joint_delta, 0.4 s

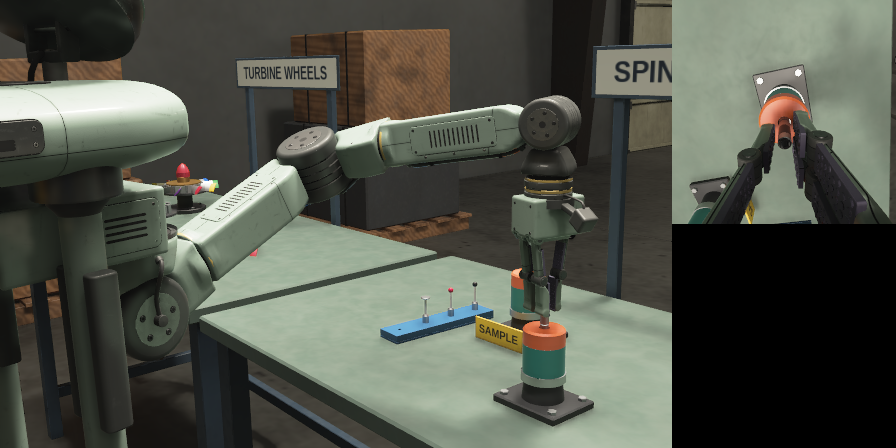R joints -4 115 86 78 66 99 35, 668 -346 159, 0 0 -100, -93 37 0, 17. Torso joints 606. Base. Camera -276 -879 502, 69 69 -21, 70 -71 -3

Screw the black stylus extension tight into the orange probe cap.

R500508508502494493011500 B500500500
